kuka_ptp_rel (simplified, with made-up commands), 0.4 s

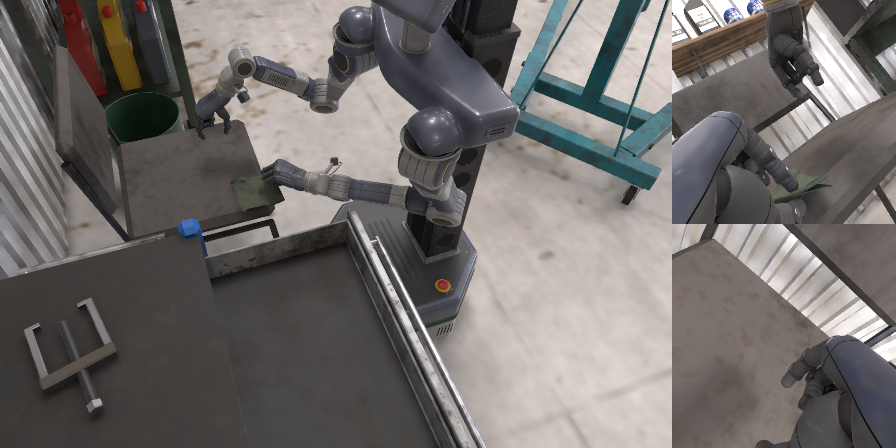R joints 73 37 -56 107 38 -86 -3, 472 -350 586, 1 0 -100, 100 4 1, 35, tips 15 12 125, 15 81 125, 7 44 74, -10 40 66, -21 39 60. L joints 35 -27 -74 84 10 12 -35, 359 -198 502, 62 -45 -64, -52 37 -77, 4, tips 15 -27 125, 17 -49 124, 6 -43 74, -10 -41 66, -21 -39 60. Torso joints 240. Camera 544 932 1664, -21 -60 -77, -94 33 0

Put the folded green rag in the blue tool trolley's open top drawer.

R: PTP_REL {A1 0.44, A2 -0.71, A3 -0.66, A4 -0.34, A5 -0.47, A6 0.86, A7 -0.47}
R: GRIP(35.3)
L: PTP_REL {A1 -0.22, A2 1.14, A3 -0.56, A4 -1.24, A5 3.11, A6 1.13, A7 -1.96}
L: GRIP(0.0)
L: SET_thumb({thumb_x 0.1, thumb_y -5.5, thumb_z -1.2})
L: SET_index({index_x 0.7, index_y 5.1, index_z -1.9})
L: SET_middle({middle_x 0.0, middle_y -0.1, middle_z -4.1})
L: SET_ring({ring_x 0.0, ring_y 0.0, ring_z -4.1})
L: SET_little({little_x 0.4, little_y -0.4, little_z -3.4})
SET_torso({t1 28.5})
